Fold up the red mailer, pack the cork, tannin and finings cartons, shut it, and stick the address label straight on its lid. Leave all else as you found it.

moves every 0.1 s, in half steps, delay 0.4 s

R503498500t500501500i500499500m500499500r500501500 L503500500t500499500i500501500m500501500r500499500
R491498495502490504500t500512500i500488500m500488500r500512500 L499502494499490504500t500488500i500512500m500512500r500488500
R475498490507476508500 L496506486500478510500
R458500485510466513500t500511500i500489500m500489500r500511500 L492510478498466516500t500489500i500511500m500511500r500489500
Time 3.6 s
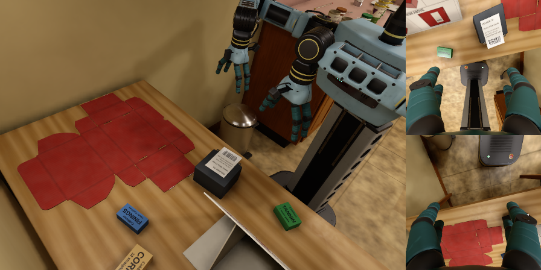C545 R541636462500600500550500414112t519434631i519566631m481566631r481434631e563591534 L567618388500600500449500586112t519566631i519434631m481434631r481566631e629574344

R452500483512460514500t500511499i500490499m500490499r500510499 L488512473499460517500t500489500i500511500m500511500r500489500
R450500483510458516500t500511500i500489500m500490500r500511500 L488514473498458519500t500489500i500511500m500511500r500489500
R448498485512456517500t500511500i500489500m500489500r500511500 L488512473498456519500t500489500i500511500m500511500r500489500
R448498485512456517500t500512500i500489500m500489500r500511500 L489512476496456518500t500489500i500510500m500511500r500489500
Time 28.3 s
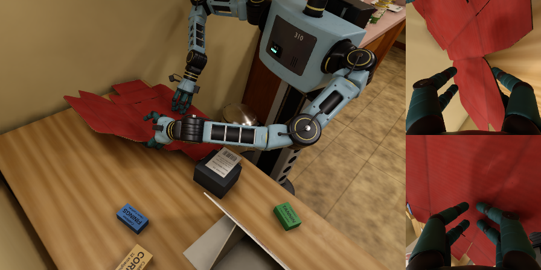C545 R494686473474582449535558574012t519485631i519513630m481514631r481485631e512608569 L472663415438557553488560421057t519537631i519464632m481463631r481540631e581626386

Ri500524505 L553488542476532524500t500491499i500509499m500509499r500490499
L553496539475530526500t500492500i500506500m500506500
Rm500517503 L553498539473530527500t500494500r500499500
Ri500525504 L552502538473530527500t500496500i500499501m500499501r500499500
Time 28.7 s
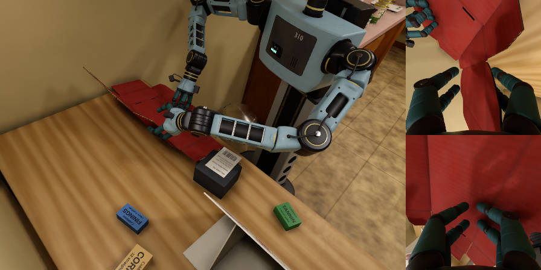C545 R494686472474582449535558574012t519485631i519513630m481514631r481485631e512608569 L480657421442557558463545419050t518536631i519470630m481469630r481535631e587626381

L546512539473528527500i500497501m500497501r500501501
L543522536473528527500t500498500m500496501
L538528535475528529500i500497501r500502501
L534532534476528527500t500498500m500497500r500502500
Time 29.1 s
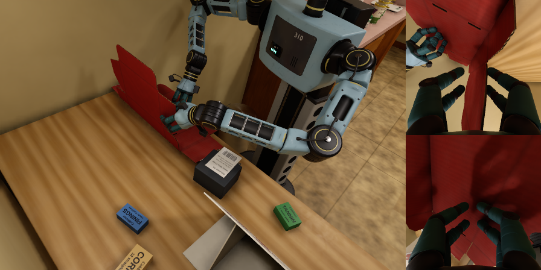C545 R494686472474582448535558574013t519485631i519514631m481515631r481485631e512608569 L489656428443557559443524422037t518530631i519477630m481477630r481528630e593627377

Ri500525504m500516504 L531534535475528529500t500498500i500498500
L528536532473528527500i500498500
L525538533473528527500r500501500
L524542531473528527500
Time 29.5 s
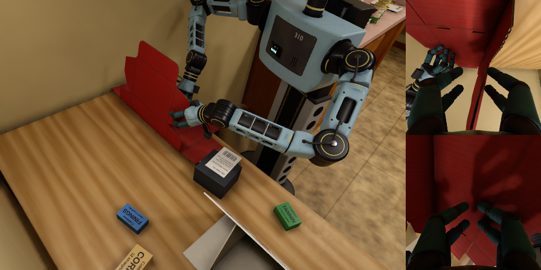C545 R494686472474581448535558574014t519485631i519515631m481515631r481485631e512608569 L497660434443557559428501431040t519531631i519474631m481473631r481530631e599629375

L522544530473528527500t500506500i500491500m500492500r500505500
L519548530473528527500t500508500
L518554532473528527500t500507500i500493500
L516546528480522522500t500504500
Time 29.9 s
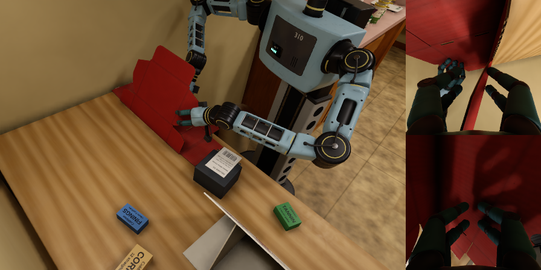C545 R494686472474581448535558573014t519485631i519515631m481515631r481485631e512608569 L502666439444557559419477445042t519530631i519472631m481472631r481531631e602632375

L509528517487514513500t500501500
Lt500499500
Rm500516505 Lt500496500
L499506507t500495500
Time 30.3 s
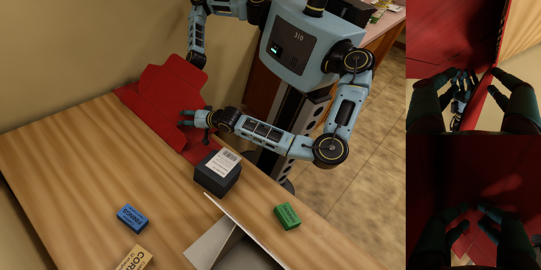C545 R494686472474581448535558573014t519485631i519515631m481515631r481485631e512608569 L505675445444557559418456465058t519539631i519465631m481465631r481535631e603634376

Lt500494500r500495500
Ri500524504m500516504 Lt500493500
Lt500492500r500494500
Lt500492500
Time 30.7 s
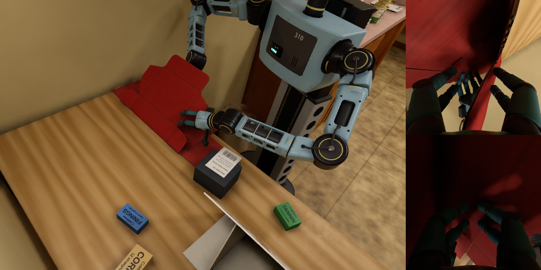C545 R494686472474581448535558574014t519485631i519515631m481515631r481485631e512608569 L506677445443557559419450470061t519541631i519464631m481464631r481539631e603635377

Lt500491500r500494501
Lt500491500r500494501
Lt500490500r500493501
hold
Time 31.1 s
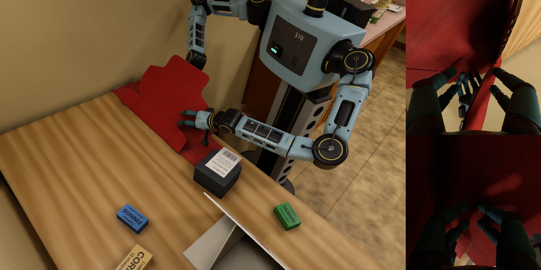C545 R494686472475582448535558574014t519485631i519515631m481515631r481485631e512608569 L506677445443557559419450470060t519540631i519464631m481464631r481538631e603635377

Lt500490500
Ri500523504 Lr500494500
hold
Lt499490500
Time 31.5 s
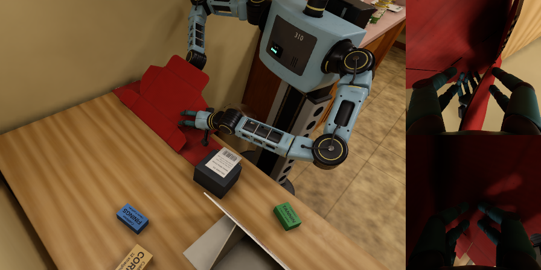C545 R494686472475582448535558574014t519485631i519515631m481515631r481485631e512608569 L506677445443557559419450470058t519538631i519464631m481464631r481537631e603635377

hold
Lr500495499
Lt500490499
L499496502506496492500r500495499
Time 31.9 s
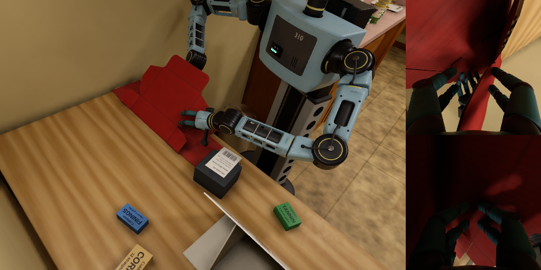C545 R494686472475582448535558574014t519485631i519515631m481515631r481485631e512608569 L506677445443557559419450470057t519537631i519464631m481464631r481536632e603635377

Rm500516503 L493478492514488483500
L488462483521480476500t500490499
L484454475525476471500r500499500
L479454471527476473500t500496499r500503500
L478458470525476471500t500499500r500504501
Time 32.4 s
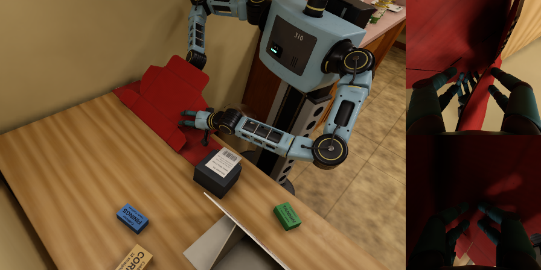C545 R494686472474582448535558574014t519485631i519515631m481515631r481485631e512608569 L505676445443557559419451469056t518536631i519464631m481464631r481535631e603635377

Ri500523503 L475460470524474473500t500502500r500504500
L472460468524474473500t500503500
L463458460525474474500t500504500r500501500
L451458446525474474500t500504500
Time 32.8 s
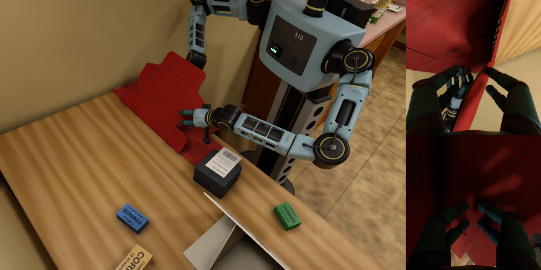C545 R494686472474581448535558573014t519485631i519515631m481515631r481485631e512608569 L503670442444557560418469453048t518528631i519464631m481464631r481532631e602633376

Ri500522504 L435470434524474476500t500504500
L423490427520476478500
L431512420516478482500
L455524411513478487500
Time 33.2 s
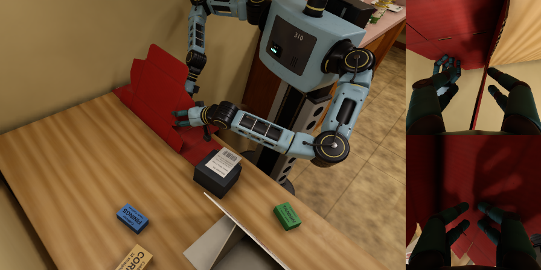C545 R494686472474581448535558573014t519485631i519515631m481515631r481485631e512608569 L498662436444558560423490437051t518532631i519464631m481464631r481536631e600631375

L499522405509482492500
L543510407505488494500
L558500426504494495500
L542498459
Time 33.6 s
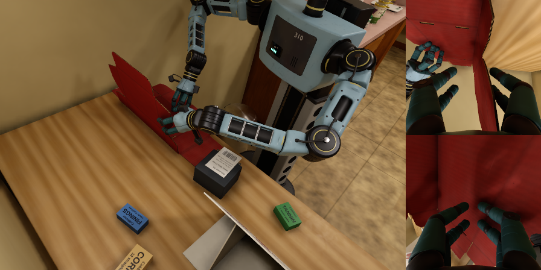C545 R494686472474581448535558573014t519485631i519515631m481515631r481485631e512608569 L486660423444557560432510427055t518535631i519464631m481464631r481536631e592629378

L517500485
hold
hold
hold
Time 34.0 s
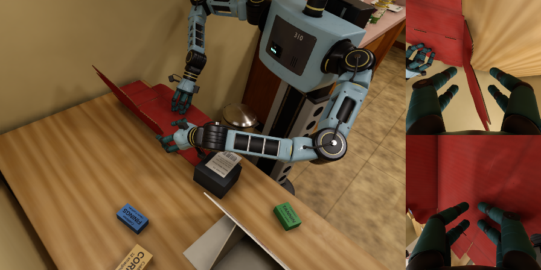C545 R494686472474581448535558573014t519485631i519515631m481515631r481485631e512608569 L490662408442557557440516422055t518535631i519464631m481464631r481536631e598628374

hold
hold
Ri500521504 L499502502
hold
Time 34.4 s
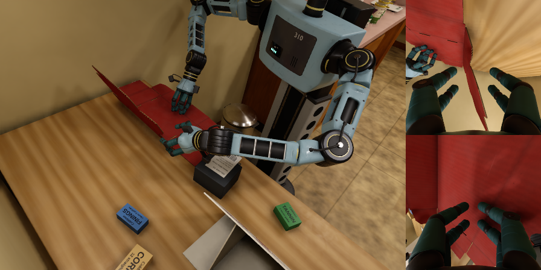C545 R494686472474581448535558573014t519485631i519515631m481515631r481485631e512608569 L492662406442557558440517422055t518535631i519464631m481464631r481536631e600628373

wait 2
R488496499507504495500 L509498505489510501500
R472478496513510490500 L521496506476520501500
R451478494521516483500 L529494508468528502500
R438488492526520480500i500513502m500508502 L531494509466530504500
R432496490530522478500i500505500m500492498e459486429 L533494510466532504500
R430500486531522476500i500500499m500487497e457486415 L531494509466532504500
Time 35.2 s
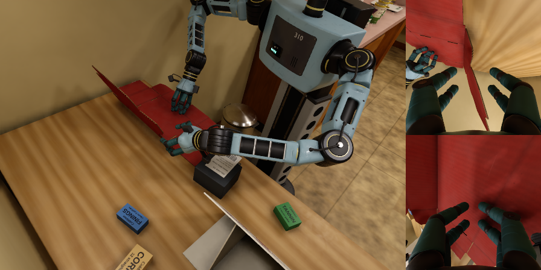C545 R493685472475583450537556574018t519485631i519519632m481519632r481485631e511608569 L493662406443559557437514423055t518535631i519464631m481464631r481536631e600628373

R430500486533522478500i500495499m500487497 L532496508465532503500
R430500486533522478500i500487498 L532494508465532503500
R429498487533522478500i500485497 L534494512465532503500
R431500487530522478500 L533494513466532504500
